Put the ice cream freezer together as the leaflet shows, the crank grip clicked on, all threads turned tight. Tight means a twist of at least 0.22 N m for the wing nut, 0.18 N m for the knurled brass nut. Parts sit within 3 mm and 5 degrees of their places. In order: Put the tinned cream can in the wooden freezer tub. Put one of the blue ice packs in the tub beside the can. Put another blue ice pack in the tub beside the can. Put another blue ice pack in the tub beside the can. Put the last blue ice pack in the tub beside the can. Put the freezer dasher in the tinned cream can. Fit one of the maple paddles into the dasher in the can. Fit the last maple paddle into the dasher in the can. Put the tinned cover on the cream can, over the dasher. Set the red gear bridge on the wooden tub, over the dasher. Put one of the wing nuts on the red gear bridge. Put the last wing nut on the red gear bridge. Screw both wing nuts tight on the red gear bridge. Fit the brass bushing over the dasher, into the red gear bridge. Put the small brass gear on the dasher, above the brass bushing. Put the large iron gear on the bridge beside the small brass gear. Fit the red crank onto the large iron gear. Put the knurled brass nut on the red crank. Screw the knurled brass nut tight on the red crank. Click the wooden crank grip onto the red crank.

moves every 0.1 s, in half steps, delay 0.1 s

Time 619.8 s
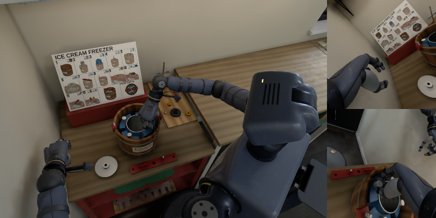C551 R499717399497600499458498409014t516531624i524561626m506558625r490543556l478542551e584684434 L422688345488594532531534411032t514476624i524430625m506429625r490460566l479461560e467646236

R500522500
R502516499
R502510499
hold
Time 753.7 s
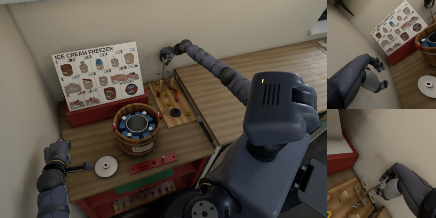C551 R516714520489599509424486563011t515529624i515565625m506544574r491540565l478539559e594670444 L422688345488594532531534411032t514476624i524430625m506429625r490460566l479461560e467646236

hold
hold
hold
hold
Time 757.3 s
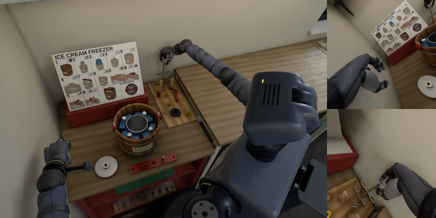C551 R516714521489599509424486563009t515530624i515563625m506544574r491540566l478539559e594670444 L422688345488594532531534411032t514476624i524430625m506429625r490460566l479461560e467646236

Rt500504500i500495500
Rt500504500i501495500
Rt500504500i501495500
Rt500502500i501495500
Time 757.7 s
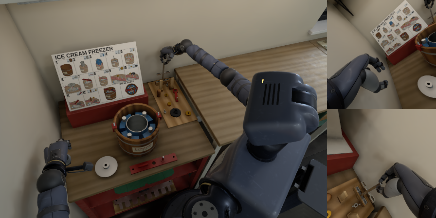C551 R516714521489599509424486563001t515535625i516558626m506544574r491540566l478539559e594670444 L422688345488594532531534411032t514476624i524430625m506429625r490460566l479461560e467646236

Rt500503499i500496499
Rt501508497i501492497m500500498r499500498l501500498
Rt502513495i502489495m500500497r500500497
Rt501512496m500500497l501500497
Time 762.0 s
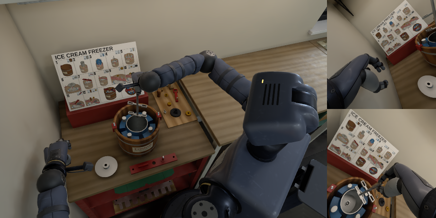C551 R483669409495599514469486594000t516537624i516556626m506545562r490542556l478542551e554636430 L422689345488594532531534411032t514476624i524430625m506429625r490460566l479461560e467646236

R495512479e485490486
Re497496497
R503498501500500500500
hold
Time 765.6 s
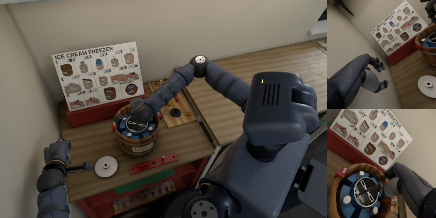C551 R482703406502598518469483594000t516537624i516556626m506545562r490542556l478542551e548641425 L422688345488594532531534411032t514476624i524430625m506429625r490460566l479461560e467646236

R502522499
R500518500
R500516500t502511497i502487495r500501500e497504497
R502510499
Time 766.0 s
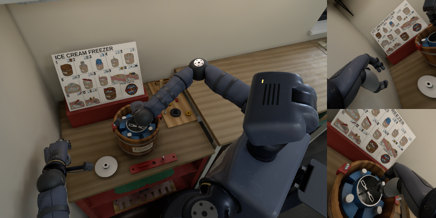C551 R482708406502598518469483594000t516537624i516556626m506545562r490542556l478542551e548643425 L422688345488594532531534411032t514476624i524430625m506429625r490460566l479461560e467646236

hold
hold
R501500502
Rt501509497i501491496
Rt500503499i500497499
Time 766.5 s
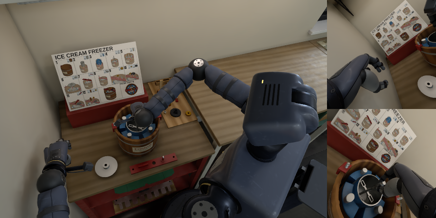C551 R482708406501598518469483594000t516536625i516556625m506545562r490543556l478542551e548643424 L422688345488594532531534411032t514476624i524430625m506429625r490460566l479461560e467646235

Rt500499500i500501500
Rt500498500i500502500
Rt500496500i500503500
Rt500496500i499504500
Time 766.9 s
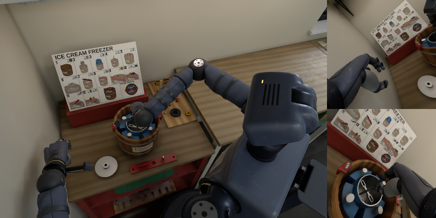C551 R482708406502598518469483594002t516534625i516558626m506545562r490543556l478542551e548643424 L422688345488594532531534411032t514476624i524430625m506429625r490460566l479461560e467646235

Rt500494500i499507500m500499505r500498503l500498503
Rm500498507r500498506l500499503
Rt500498500m500499508r500499505l501498506
Rm500500504r500499503l501499503
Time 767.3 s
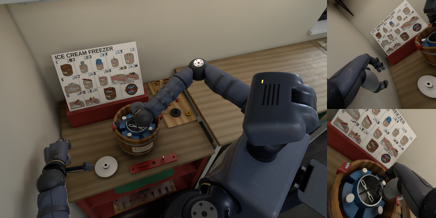C551 R482708406502598518469483594011t516528625i515565625m506544568r490541560l478541553e548643424 L422688345488594532531534411032t514476624i524430625m506429625r490460566l479461560e467646235

Rm500501503r500500502
Rm500500502r500500502l500500502
Rm500500502r500500503
Rm500500502
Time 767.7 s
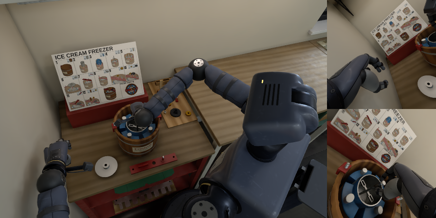C551 R482708406502598518469483594012t516528625i515566626m506544572r490541563l479540556e548643424 L422688345488594532531534411032t514476624i524430625m506429625r490460566l479461560e467646235

R500496500t499503500i500497500m500500502r500499503l501499502
R501476502t500505499i501495499r500500501
R503454509t500502500i500497500r500500501
R513446538498500501500t500504499i500496499
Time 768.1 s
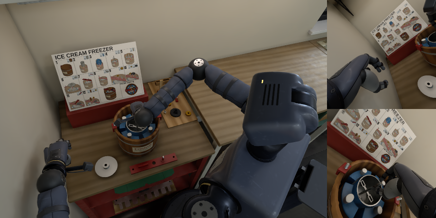C551 R482706406502598518469483594008t515531624i515563625m507544574r490540566l479539559e548642425 L422688345488594532531534411032t514476624i524430625m506429625r490460566l479461560e467646235

R523450568496498501500t500499500i500501500e554466547
R531468591496498501500i500501500e569468555
R534484600496498501500
R535494602496498501500
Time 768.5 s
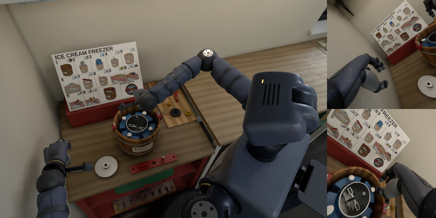C551 R486697419501599516468485594006t515532624i516562625m507544574r490540566l479539559e558636433 L422688345488594533531535411032t514476624i524430625m506429625r490460566l479461560e467646235

R532498601496498501500
R532502601e571498535
R533508603496500499500e569498529
R532516601e561506524
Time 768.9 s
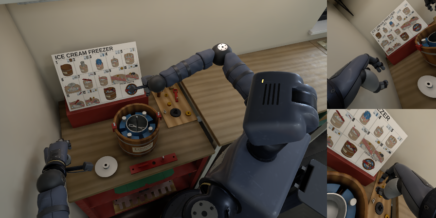C551 R493696441500599513467487594007t515531624i516562625m507544574r490540566l479539559e575635443 L422688345488594533531535411032t514476624i524430625m506429625r490460566l479461560e467646236

R533524599496498501500e558516521
R532532595e552516516
R530540595496498501500e544522512
R529544592e537520509
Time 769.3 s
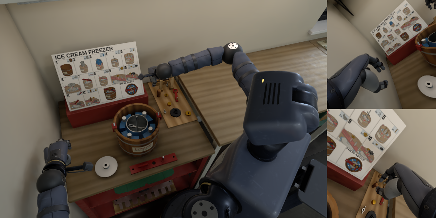C551 R501702464500599510466490594007t515531624i516562625m507544574r490540566l479539559e590639448 L422689345488594532531534411032t514476624i524430625m506429625r490460566l479461560e467646236

R529548592496500501500
R530550589496498501500
R528548590
R530548589499500503500
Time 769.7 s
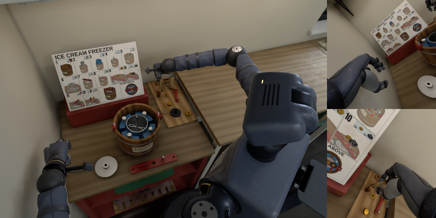C551 R508713484499600507465493593007t515531624i516562625m507544574r490540566l479539559e595644449 L422688345488594532531534411032t514476624i524430625m506429625r490460566l479461560e467646235

R528548583497500503500e500520500
R521546563
R510538537500498500500
R504524513
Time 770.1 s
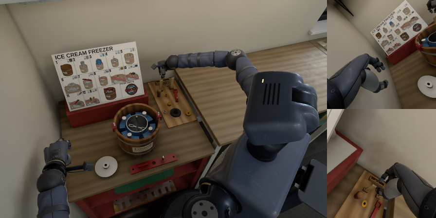C551 R513723500498600505465495593007t515531624i516562625m507544574r490540566l479539559e594649448 L422688345488594532531534411032t514476624i524430625m506429625r490460566l479461560e467646236

hold
R500500500
hold
R500504500
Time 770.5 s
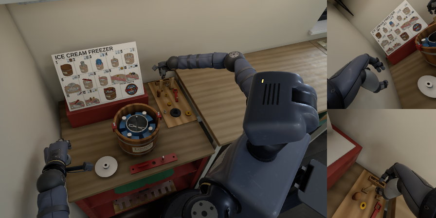C551 R513725501498600505464495593007t515531624i516562625m507544574r490540566l479539559e594649448 L422688345488594532531534411032t514476624i524430625m506429625r490460566l479461560e467646236

R497522499500502500500
R497540499
R497546499
R500542500
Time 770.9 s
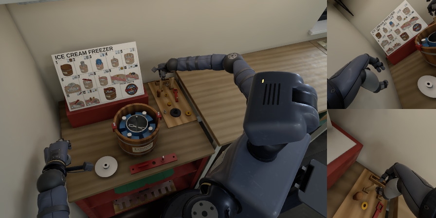C551 R513729501498600505465495593007t515531624i516562625m507544574r490540566l479539559e592652448 L422688345488594532531534411032t514476624i524430625m506429625r490460566l479461560e467646236

R500524500
hold
hold
Rt500503500i500497500
R500500500t500504500i500496500
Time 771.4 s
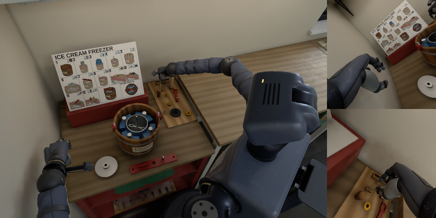C551 R513735501498600505465495594007t515531624i516562625m507544574r490540566l479539559e591655447 L422688345488594532531534411032t514476624i524430625m506429625r490460566l479461560e467646236

R500502500t500504500
Rt500504500i501496500
Rt500504500i501496500
Ri500496500
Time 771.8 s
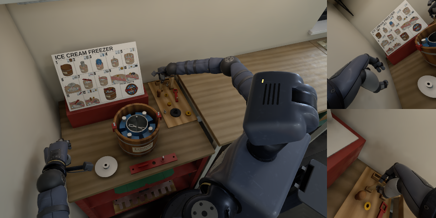C551 R513735501498600505465495593001t515535624i516558625m507544574r490540566l479539559e591655447 L422688345488594532531534411032t514476624i524430625m506429625r490460566l479461560e467646236

Rt500504500i500496500
Rt500502499i500498499
Rt500506498i501494498m500500498r500500498l500501498
Rt500507497i501492497m500500497r500500497l500500497
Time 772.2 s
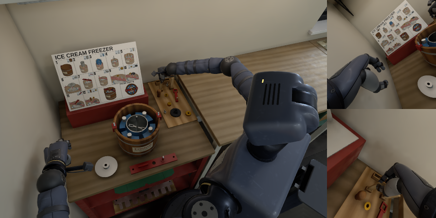C551 R513735501498600505465495593000t515537625i516556626m507544574r490540566l479539559e591655447 L422688345488594532531534411032t514476624i524430625m506429625r490460566l479461560e467646236

Rt501508497m500500497
Rm500500497r500500497l501500497
Rm500500497r500500497
Rm500500497l501501498
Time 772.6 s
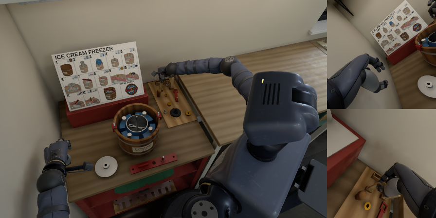C551 R513735501498600505465495593000t515538624i516555625m507544571r490540563l479539556e591655447 L422688345488594532531534411032t514476624i524430625m506429625r490460566l479461560e467646236

Ri501492497m500500497r500500497l500500498
hold
Rm500500497r500500497l500500498
hold
Rm500500497r499501498l500501499
hold
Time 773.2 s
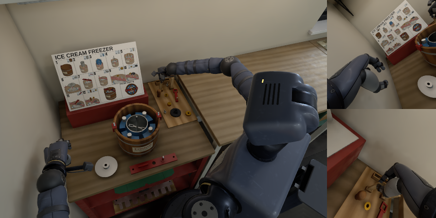C551 R513735501498600505465495593000t515538624i516554625m507544564r490541557l479540552e591655447 L422688345488594532531534411032t514476624i524430625m506429625r490460566l479461560e467646236

hold
R500478500m500501499r500501499l500501499
R500458500
R501446497
R500446494498498501500r500502499l500501500e513466506
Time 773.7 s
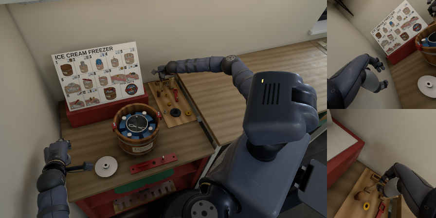C551 R513731501498600505465495593000t515538624i516554625m507545563r490541557l478541551e592653447 L422688345488594532531534411032t514476624i524430625m506429625r490460566l479461560e467646236

R496444487498486501500
R491444480500472500500
R489446472500464500500
R487444468500462500500
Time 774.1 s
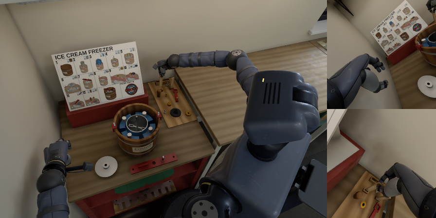C551 R511718497497600505452495588000t515538624i516554625m507545563r490543556l478542551e598645449 L422688345488594532531534411032t514476624i524430625m506429625r490460566l479461560e467645236

R487446467500462500500
R487446467500462500500
R487446468500462500500
R487446468500462500500
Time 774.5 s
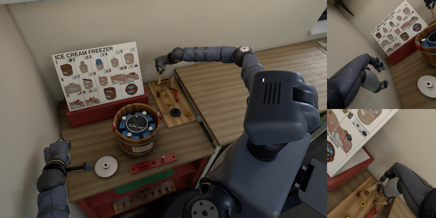C551 R509707491497600504432495573000t515538624i516554625m507545563r490543556l478542551e603642450 L422688345488594532531534411032t514476624i524430625m506429625r490460566l479461560e467645236

R487448468498462501500
R487450467498462501500e508482499
R485454463500462500500e502480499
R484460459500462500500
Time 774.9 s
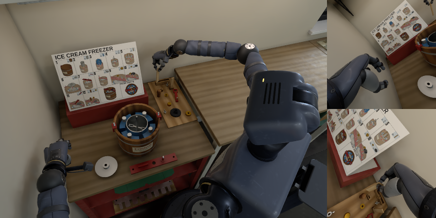C551 R506696484495600502414495551000t515538624i516554625m507545563r490543556l478542551e606638450 L422688345488594532531534411032t514476624i524430625m506429625r490460566l479461560e467646236

R483466457500462500500
R481472456500462500500
R480476454500460500500
R479482450500460500500
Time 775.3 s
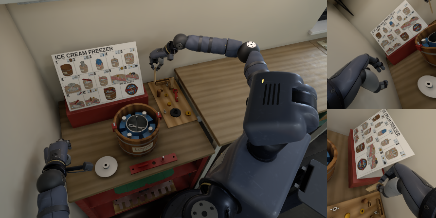C551 R502688475495600501403494525000t515538624i516554625m507545563r490543556l478542551e605636449 L422688345488594532531534411032t514476624i524430625m506429625r490460566l479461560e467646236

R478488446500462500500
R477494444500462500500
R476496443500462500500
R476498443500462500500
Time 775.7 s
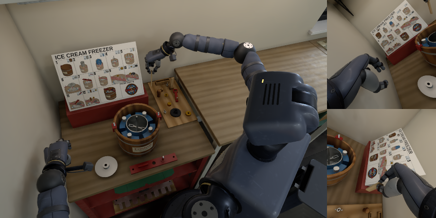C551 R497686463494600500400494496000t515538624i516554625m507545563r490543556l478542551e601638449 L422688345488594532531534411032t514476624i524430625m506429625r490460566l479461560e467646236

R475500443500462500500e463500496
R474500441500462500500e460500494
R476498441500462500500
R476500441497464499500
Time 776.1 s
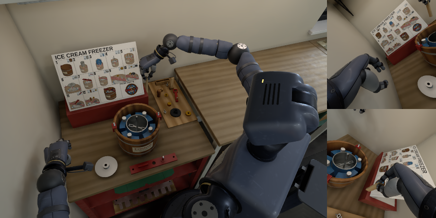C551 R491685451495600499405494468000t515538624i516554625m507545563r490543556l478542551e594639448 L422688345488594532531534411032t514476624i524430625m506429625r490460566l479461560e467646236

R477502444498464501500
R478504446500462500500
R478504446500462500500
R475506443500464500500
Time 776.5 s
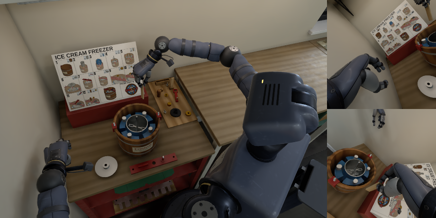C551 R486686438495600497418494443000t515538624i516554625m507545563r490543556l478542551e585642446 L422688345488594532531534411032t514476624i524430625m506429625r490460566l479461560e467646236

R474508441500464500500e445502481
R474508437500462500500
R475512439500462500500
R476516441500462500500
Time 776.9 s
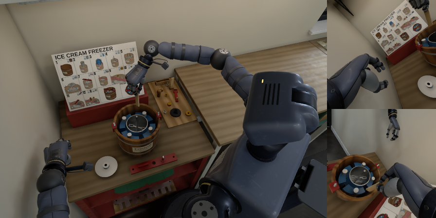C551 R481687425496600496437494422000t515538624i516554625m507545563r490543556l478542551e573643442 L422688345488594532531534411032t514476624i524430625m506429625r490460566l479461560e467646236

R475514443500462500500
R475516445500464500500
R481522456500472500500
R487524468500480500500
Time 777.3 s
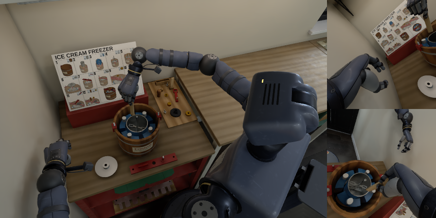C551 R475691412498600495464494407000t515538624i516554625m507545563r490543556l478542551e558647433 L422688345488594532531534411032t514476624i524430625m506429625r490460566l479461560e467646236

R495516485
hold
hold
hold
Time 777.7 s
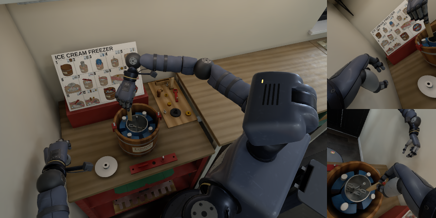C551 R473694409498600494470494405000t515538624i516554625m507545563r490543556l478542551e556648431 L422688345488594532531534411032t514476624i524430625m506429625r490460566l479461560e467646236

R504518499
R506536498e508512504
R506548498
R502544499
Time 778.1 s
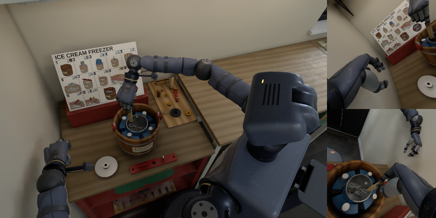C551 R474698408498600494470494405000t515538624i516554625m507545563r490543556l478542551e557649432 L422688345488594532531534411032t514476624i524430625m506429625r490460566l479461560e467646236

R500528500
R500510500
hold
hold
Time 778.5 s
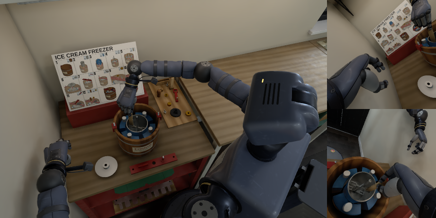C551 R474704408498600494470494405000t515538624i516554625m507545563r490543556l478542551e557653431 L422688345488594532531534411032t514476624i524430625m506429625r490460566l479461560e467646236

R502504499
R502510499501500502500
R500514500
R500512500
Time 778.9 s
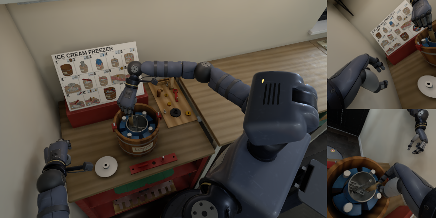C551 R475705408498600495470494405000t515538624i516554625m507545563r490543556l478542551e557653432 L422688345488594532531534411032t514476624i524430625m506429625r490460566l479461560e467646236

hold
R500502500
hold
hold
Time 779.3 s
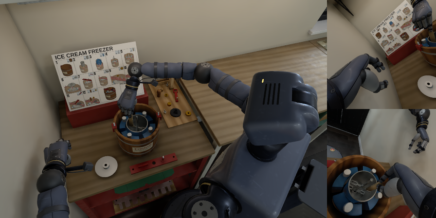C551 R474707408497600495470494405000t515538624i516554625m507545563r490543556l478542551e557654431 L422688345488594532531534411032t514476624i524430625m506429625r490460566l479461560e467646236

R500518500
R500536500
R500546500
R500546500
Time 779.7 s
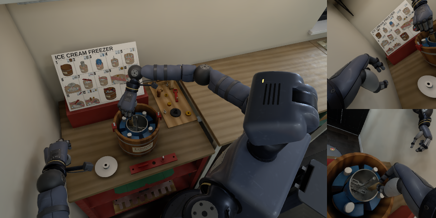C551 R474712408497600495470494405000t515538624i516554625m507545563r490543556l478542551e557656431 L422688345488594532531534411032t514476624i524430625m506429625r490460566l479461560e467646236

R500546500e495518491
R502542499e496516493
R500532500e496512493
R500522500
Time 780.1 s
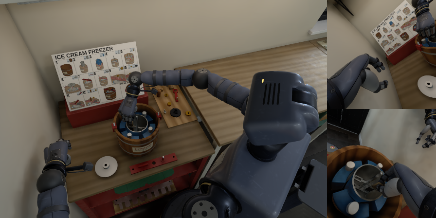C551 R474721408498600495470494405000t515538624i516554625m507545563r490543556l478542551e556661429 L422688345488594532531534411032t514476624i524430625m506429625r490460566l479461560e467646236

R500518500
R500516500
R500508500
hold
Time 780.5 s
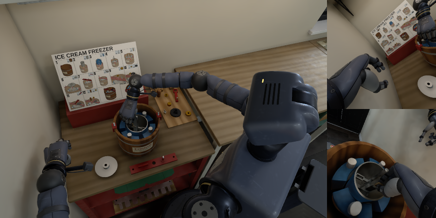C551 R474725408498600495470494405000t515538624i516554625m507545563r490543556l478542551e555663428 L422688345488594532531534411032t514476624i524430625m506429625r490460566l479461560e467646236

hold
Rt500504499i500496499
Rt500501500i500499500
Rt500498500i500501500
Rt500497500i500503500
Rt500496500i499504500
hold
